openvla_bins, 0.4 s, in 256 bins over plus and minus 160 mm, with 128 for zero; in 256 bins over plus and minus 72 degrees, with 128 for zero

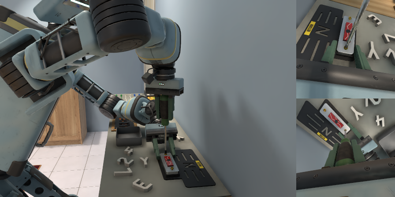R 53 55 774, 2 97 23, -91 -7 41, 29. L 58 188 808, 12 67 -73, -99 5 -12, 42. Base. Camera 381, -1 -98 -22

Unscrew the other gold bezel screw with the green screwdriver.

129 128 127 127 55 110 0 128 128 128 128 128 128 70 128 128 128
